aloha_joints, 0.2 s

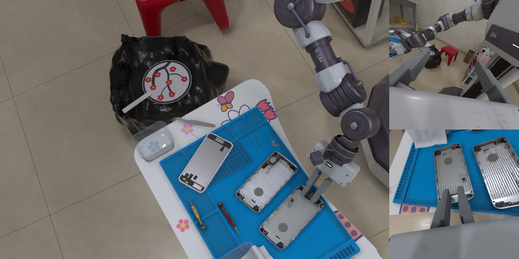R joints 33 53 -69 104 5 -67 -91, 570 -344 12, 70 -31 -64, -40 -91 0, 16. L joints 43 48 -44 110 -60 51 -132, 356 62 274, -42 -90 -7, -90 41 10, 104. Torso joints 611. Camera 978 -272 1265, -36 -28 -89, -36 92 -15
[0.757, 0.844, -0.761, 1.918, -1.049, 0.882, -2.297, 1.00, 0.579, 0.916, -1.210, 1.808, 0.082, -1.173, -1.585, 0.16, 0.611]

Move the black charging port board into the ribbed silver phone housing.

[0.757, 0.844, -0.761, 1.918, -1.049, 0.882, -2.297, 1.00, 0.574, 0.922, -1.185, 1.821, 0.050, -1.180, -1.573, 0.13, 0.611]
